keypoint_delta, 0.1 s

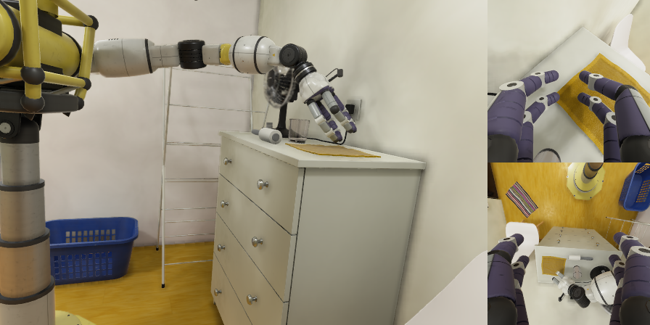R -163 -361 970, 0 100 0, -42 0 91, 202, tips 29 -117 235, 29 116 235, -29 116 235, -29 -116 235. L 361 51 1101, 57 77 -30, -46 -1 -89, 45, tips 29 35 234, 29 -35 234, -29 -35 235, -29 35 234. Camera 1067, 1 17 98, 100 -8 0

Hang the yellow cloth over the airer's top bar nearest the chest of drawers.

R500500500i500500500m500500500r500500500 L503515499500500496504500504t500500500i500500500m500499500r500500500
